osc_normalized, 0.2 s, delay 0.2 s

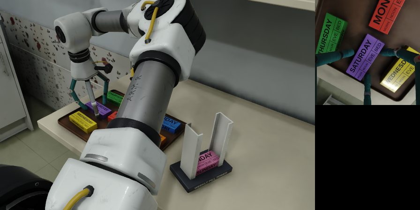R 569 208 824, 15 -2 -99, -97 17 -15, 64, tips 0 -39 199, 33 19 199, -33 19 199. Camera 50 -319 1337, 72 39 -57, 50 -87 4

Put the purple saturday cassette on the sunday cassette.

[0.000, 0.000, 0.000, 0.000, 0.000, 0.000, 0.31, 0.000, 0.011, 0.006, -0.019, -0.014, -0.001, 0.013, -0.014, -0.001]
